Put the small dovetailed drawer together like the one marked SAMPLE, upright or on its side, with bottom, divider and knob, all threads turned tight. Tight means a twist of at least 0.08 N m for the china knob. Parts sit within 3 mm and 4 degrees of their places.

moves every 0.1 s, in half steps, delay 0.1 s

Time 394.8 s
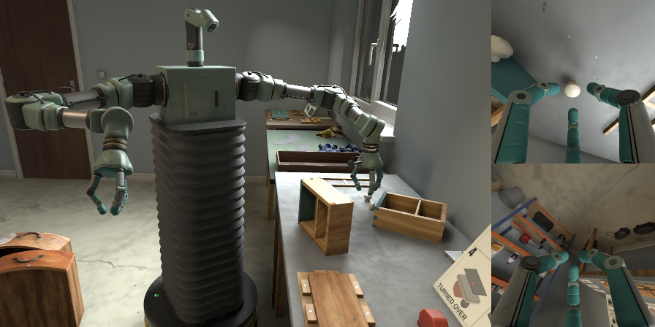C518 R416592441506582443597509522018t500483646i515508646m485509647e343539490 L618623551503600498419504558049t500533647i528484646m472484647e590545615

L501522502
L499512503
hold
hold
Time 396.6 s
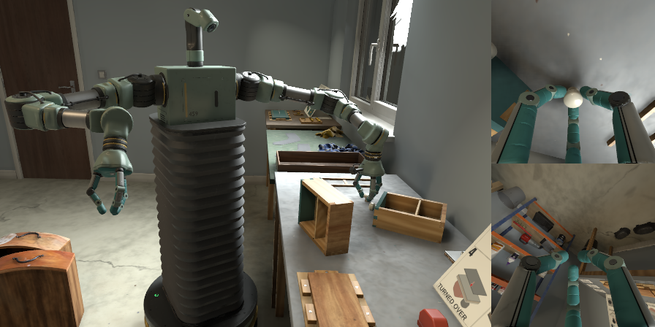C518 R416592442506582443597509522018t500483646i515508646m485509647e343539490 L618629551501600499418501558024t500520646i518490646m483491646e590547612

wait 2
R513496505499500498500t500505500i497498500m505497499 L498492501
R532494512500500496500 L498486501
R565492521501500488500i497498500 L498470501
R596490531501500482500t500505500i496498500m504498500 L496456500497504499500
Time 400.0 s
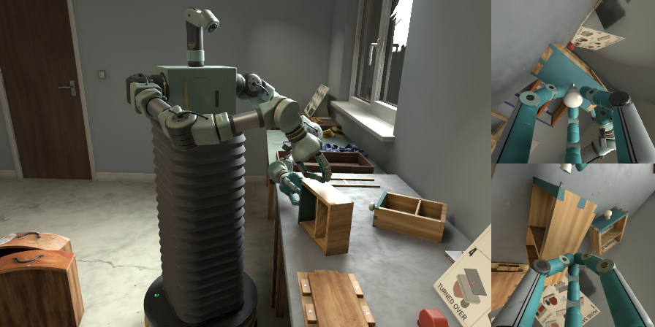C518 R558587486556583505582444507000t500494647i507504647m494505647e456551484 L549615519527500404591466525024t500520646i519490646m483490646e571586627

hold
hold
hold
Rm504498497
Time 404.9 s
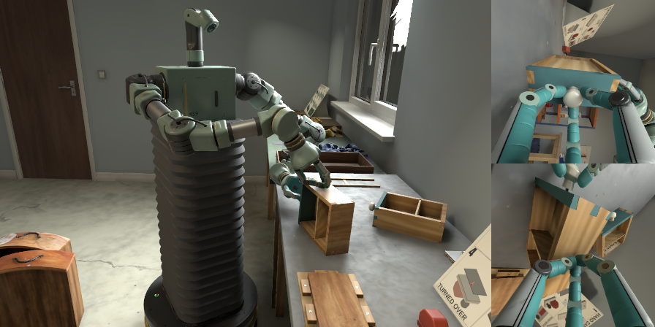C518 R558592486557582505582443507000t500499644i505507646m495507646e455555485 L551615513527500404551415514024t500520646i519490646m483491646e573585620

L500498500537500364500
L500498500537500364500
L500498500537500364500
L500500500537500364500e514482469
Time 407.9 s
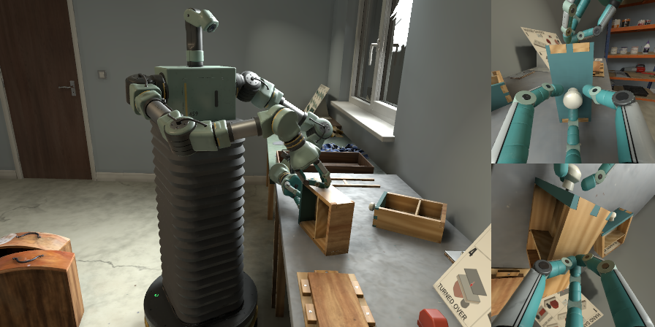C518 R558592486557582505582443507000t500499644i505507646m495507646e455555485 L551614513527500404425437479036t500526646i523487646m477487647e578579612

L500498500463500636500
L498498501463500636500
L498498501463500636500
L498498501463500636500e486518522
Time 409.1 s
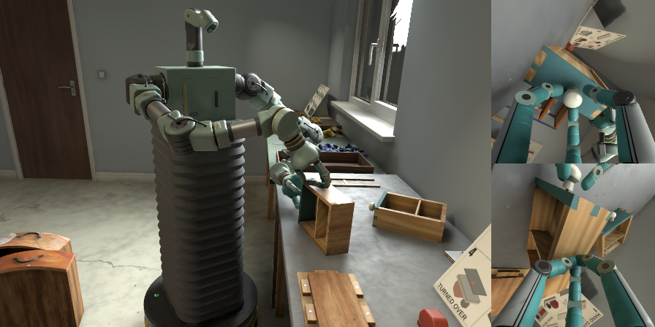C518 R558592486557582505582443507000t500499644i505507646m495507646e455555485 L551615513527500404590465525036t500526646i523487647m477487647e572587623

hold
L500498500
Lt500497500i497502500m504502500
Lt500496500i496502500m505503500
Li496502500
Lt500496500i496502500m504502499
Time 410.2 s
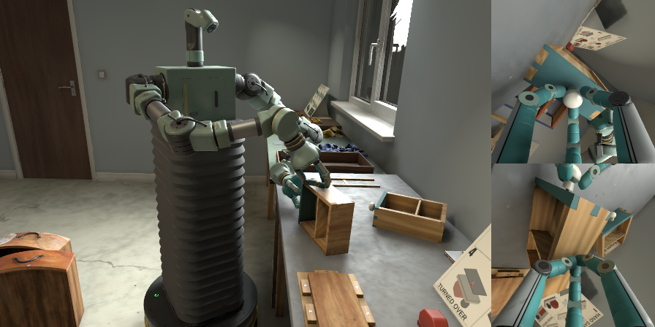C518 R558592486557582505582443507000t500499644i505507646m495507646e455555485 L551615513527500404590464525025t500521646i519489646m482490646e572587623

L498498501531500385500e517480475
L498496501535500370500m508504496
L498496501536500367500
L498496501537500364500t500494497i490506495m510505495
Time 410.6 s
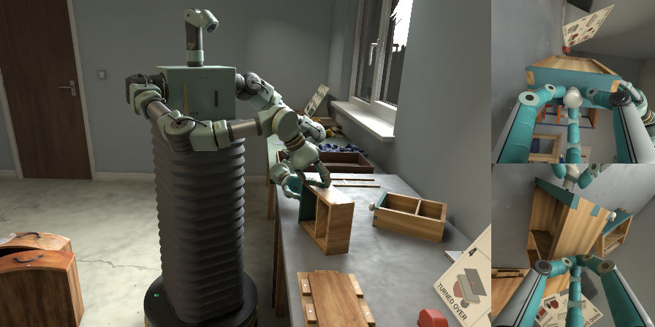C518 R558592486557582505582443507000t500499644i505507646m495507646e455555485 L551615513527500404551415514025t500521646i519489646m483490646e574585620

L498496501537500364500t500493497i489507495m511505495e518480472
L498496501537500364500t500492497i488508494m513506494
L498496501537500364500
L498496501537500364500
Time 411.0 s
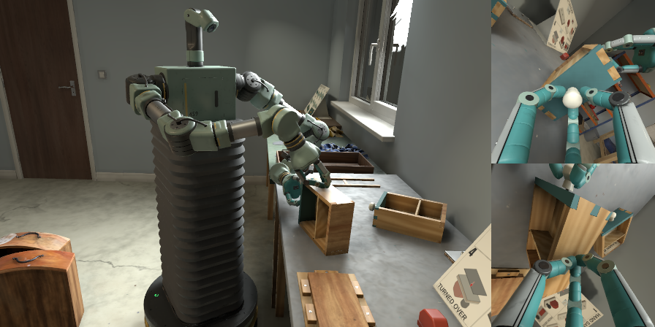C518 R558592486557582505582443507000t500499644i505507646m495507646e455555485 L551615513527500404468406491025t500520645i518489646m483490646e577581615

L498496501536500362500e514478469
L498496501536500362500
L498496501537500364500
L498496501537500364500
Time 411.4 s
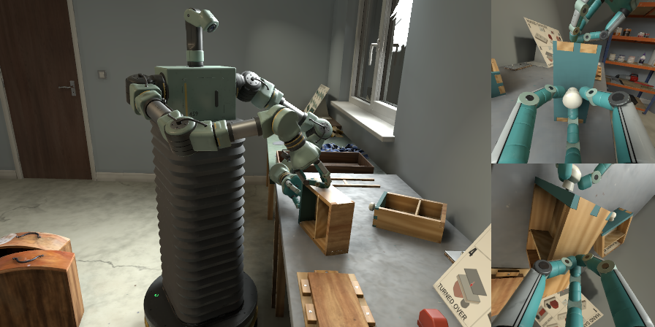C518 R558592486557582505582443507000t500499644i505507646m495507646e455555485 L551615513527500404417450477025t500520645i518489646m482490646e578579612

L498496501537500364500e511480466
L498496501537500364500
L498496501535500365500
L498496501534500372500
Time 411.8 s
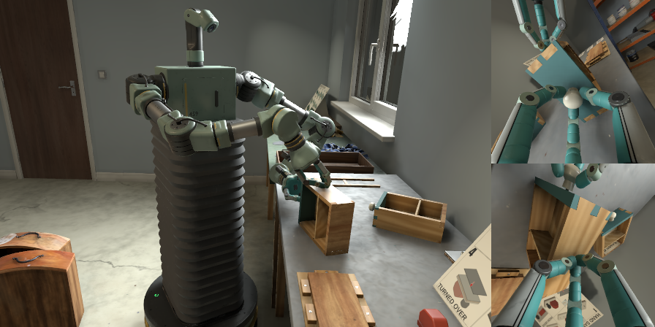C518 R558592486557582505582443507000t500499644i505507646m495507646e455555485 L551615513527500404407526474024t500520646i518489646m482491646e580576607

L498496501525500407500e506482471
L498496501513500448500
Lt500494497i491506495m512504494
Lt500495498i493504497m510502496
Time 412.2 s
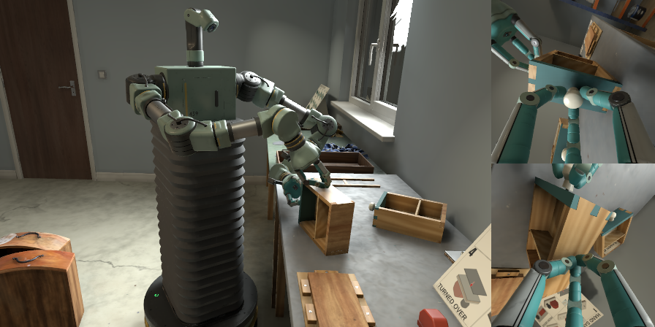C518 R558592486557582505582443507000t500499644i505507646m495507646e455555485 L552615513527500404431570481025t500520646i518490646m482491646e581573602

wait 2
L496496502500500500500t500497499i497502498m505501498
Lt500500499i500501500m501500500
Lt500502500i501499500m499499500
Lt500503500i502499500m498499500
Li503498500m498498499
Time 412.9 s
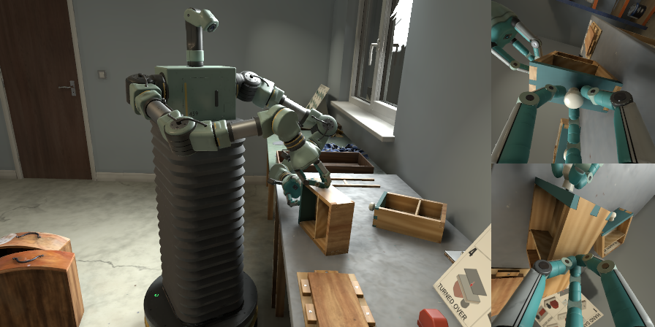C518 R558592486557582505582443507000t500499644i505507646m495507646e455555485 L551614513527500404432571481029t500523646i519489646m479490647e581573602

Lt500502500
Lt500501500
Lt500499500
L500500500495500522500t500501500i501499500m499499500
L500500500483500563500m499499501
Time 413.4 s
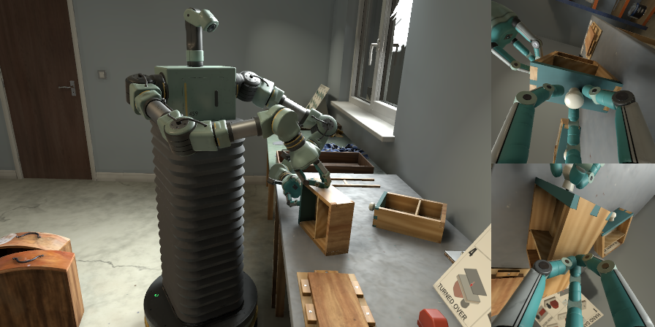C518 R558592486557582505582443507000t500499644i505507646m495507646e455555485 L551614513527500404432571481033t500525646i521488646m478489646e581573602

L500498500474500602500t500502501m499498501
L498498501467500625500i501499501
L498498501464500633500i501500500e492518530
L498498501463500634500
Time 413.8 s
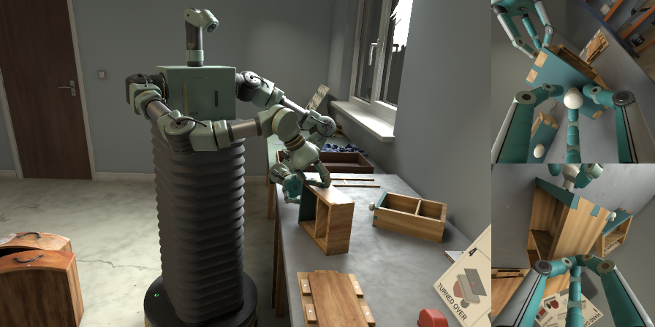C518 R558592486557582505582443507000t500499644i505507646m495507646e455555485 L551614513527500404406522474036t500526647i522487647m477487647e580576607

L499498498463500634500
L499498498463500634500
L498498501463500636500e491516524
L498498501463500636500
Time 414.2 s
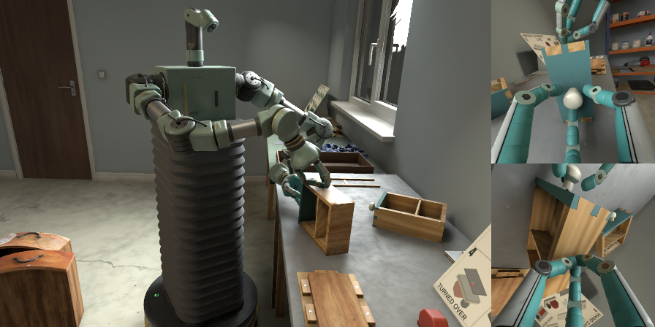C518 R558592486557582505582443507000t500499644i505507646m495507646e455555485 L551615513527500404419446477036t500526647i523487646m477487647e578579612

L498496501463502636500
L498498501463500636500
L498498501465500635500
L498498501465500635500e486518522
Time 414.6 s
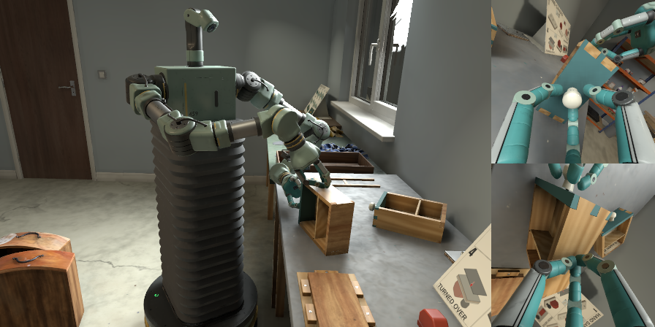C518 R558592486557582505582443507000t500499644i505507646m495507646e455555485 L551614513527500404472404492036t500526647i523487646m477487647e577581615

L498498501463500636500
L500498500463500636500
L500498500463500636500e483518521
L500498500463500634500
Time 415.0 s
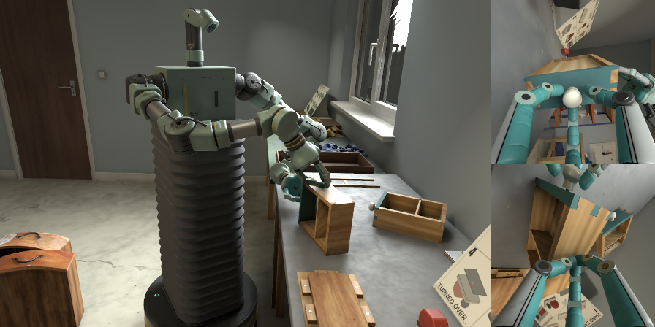C518 R558592486557582505582443507000t500499644i505507646m495507646e455555485 L551614513527500404546412513036t500526647i523487646m477487647e574585620

L498498501470500611500
L498498501480500571500
hold
hold
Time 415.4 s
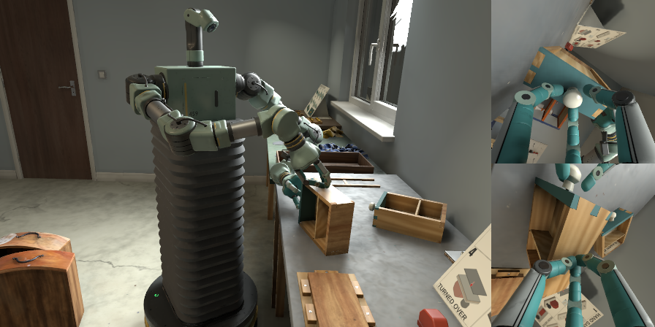C518 R558592486557582505582443507000t500499644i505507646m495507646e455555485 L551615513527500404589461525036t500526647i523487646m477487647e571587623

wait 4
L497500499
hold
hold
hold
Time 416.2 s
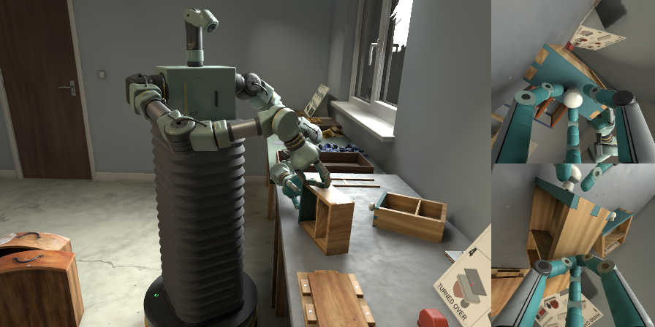C518 R558592486557582505582443507000t500499644i505507646m495507646e455555485 L551615513527499404590466526036t500526647i523487646m477487647e571588623

Lt500495500i497501500m504502500
Li496502500m504503500
Lt500495500m504503500
Lt500496500i496502500m504502500
Lt500498499i499501499m502501499
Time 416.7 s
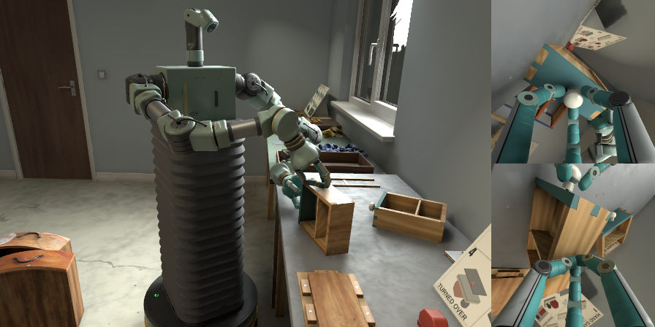C518 R558592486557582505582443507000t500499644i505507646m495507646e455555485 L551615513527499404590466526028t500522647i520489646m481489647e571588623

Lt500495497i494503497m506503497
Lt500492496i491505495m509505495
Li491505496
L497498499504500494500
L498498501512500459500
L498498501523500417500e515484480
L498498501531500385500m508504497
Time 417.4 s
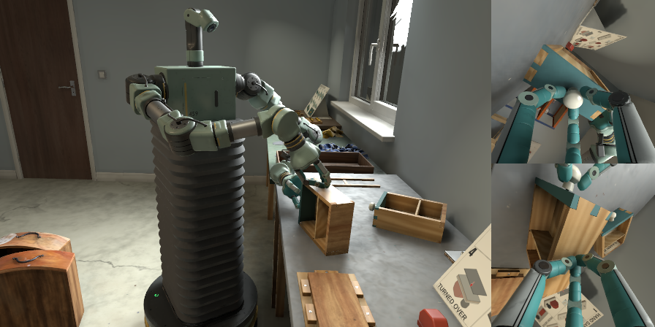C518 R558592486557582505582443507000t500499644i505507646m495507646e455555485 L551615513527500404586455524025t500521646i518489645m483490646e572587622

L498498501535500370500
L498498501535500365500e518480472
L498498501537500364500t500492497i491506496m509505496
L498498501537500364500t500491496i490507495m511506495
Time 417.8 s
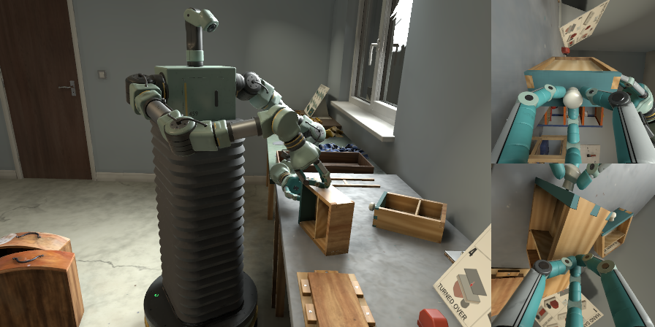C518 R558592486557582505582443507000t500499644i505507646m495507646e455555485 L551615513527500404542410512025t500520646i518489646m483490646e574584619

L498496501537500364500t500490496i488508494m512507494
L498496501537500364500e517480470
L498496501537500364500
L498496501537500364500
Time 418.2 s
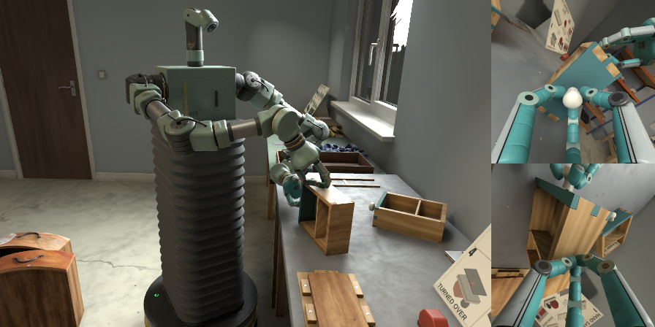C518 R558592486557582505582443507000t500499644i505507646m495507646e455555485 L551615512527500404468406491024t500520646i518489646m483490646e577581615

L498496501537500364500
L498496501537500364500e511480466
L498496501534500363500
L498496501534500363500
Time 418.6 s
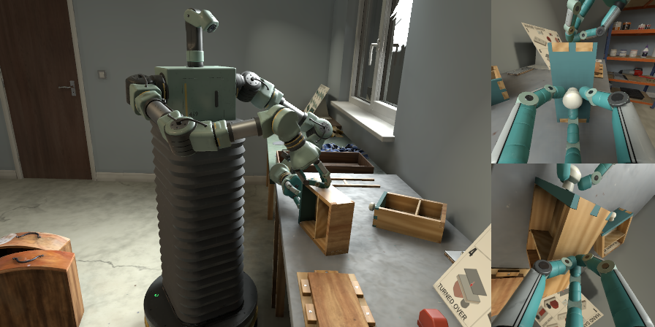C518 R558592486557582505582443507000t500499644i505507646m495507646e455555485 L551615512527500404413458475024t500519646i518489646m483490646e579578611

L498496501537500364500e510478465
L496496502537500364500
L496496502535500371500
L496496502525500407500i490509494m514506493
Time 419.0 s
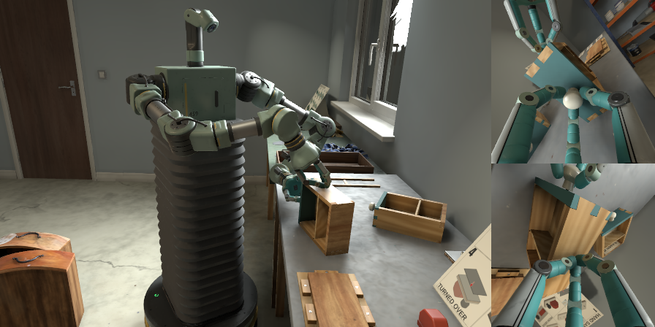C518 R558592486557582505582443507000t500499644i505507646m495507646e455555485 L552615512527500404414544476024t500520646i517489645m482491646e581574604

L496496502513500448500
hold
hold
hold
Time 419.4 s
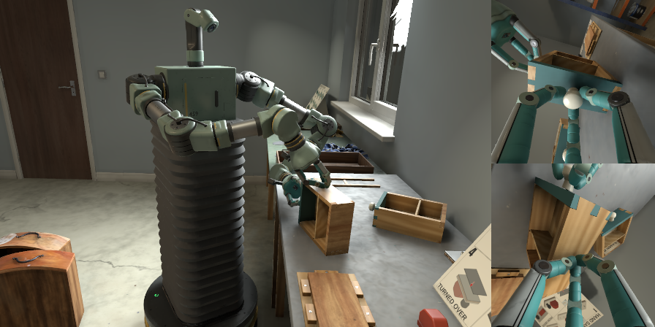C518 R558592486557582505582443507000t500499644i505507646m495507646e455555485 L552615512527500404432571481024t500520646i517489645m482491646e581573602

hold
Lt500495498i495504497m507503497
Lt500499500i499500500m501500500
Lt500502500i501499500m499499500
Lt500503500i503499500m498499500
Lt500503500i503499500m498498500
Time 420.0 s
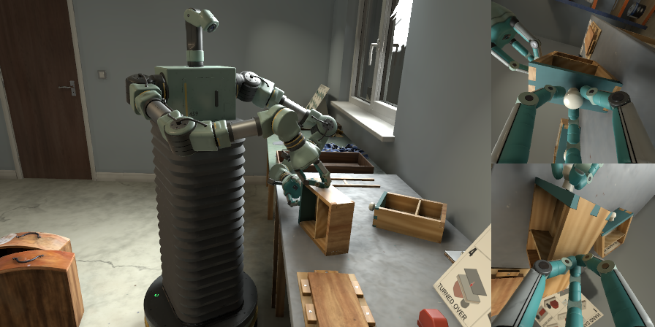C518 R558592486557582505582443507000t500499644i505507646m495507646e455555485 L551615513527500404433571481029t500522646i518488646m479490647e581573602

hold
Li501500500m499499499
R499512503 L500500500
L500500500493500523500
L500500500484500565500t500502499i501499500m499499500e498506510
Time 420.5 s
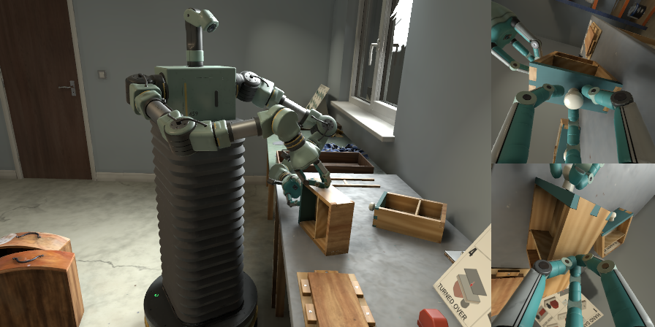C518 R558592486557582505582443507000t500499644i505507646m495507646e455555485 L551615513527500404432571481032t500524647i521488646m478488646e581573602

L498498501473500603500t500502500m499499501
L498498501467500625500i502499501
L498498501466500632500
L500498500464500633500
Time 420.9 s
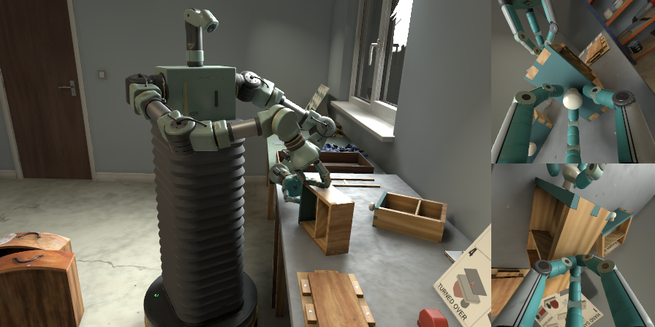C518 R558592486557582505582443507000t500499644i505507646m495507646e455555485 L551615513527500404406521473036t500526646i522487646m477487647e580575605

L500498500463500636500e490518527
L498498501463500636500
L498498501463500636500
L498498501463500636500
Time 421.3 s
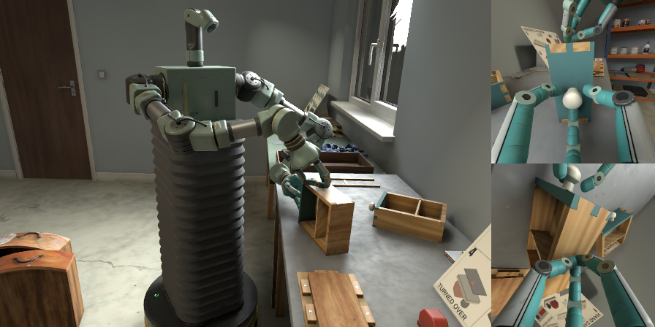C518 R558592486557582505582443507000t500499644i505507646m495507646e455555485 L551615513527500404425437479036t500526646i523487647m477487647e578579612

L500498500463500636500e489518523
L500498500463500636500
L500498500463500636500
L498498501463500636500
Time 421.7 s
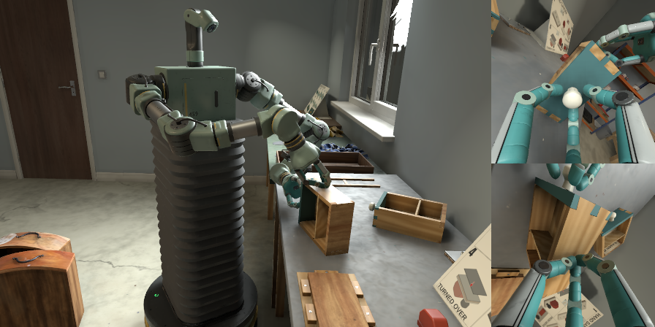C518 R558592486557582504582443507000t500499644i505507646m495507646e455555485 L551615513527500404482402495036t500526646i523487647m477487647e577582615

L498498501463500636500e484518523
L498498501463500636500
L497498499463500634500
L498498501465500635500e483518521
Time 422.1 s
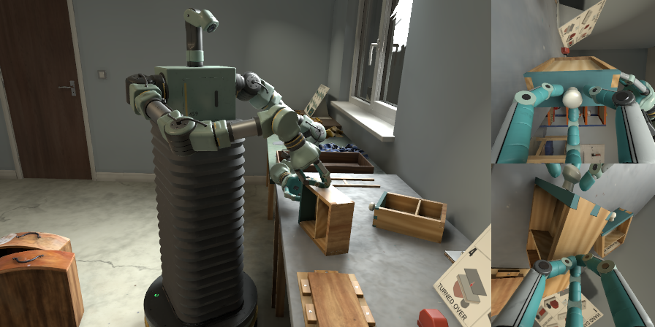C518 R558592486557582504582443507000t500499644i505507646m495507646e455555485 L551615513527500404555418515036t500526646i523487647m477487647e574585620

L498498501470500613500
L498498501481500573500
hold
hold
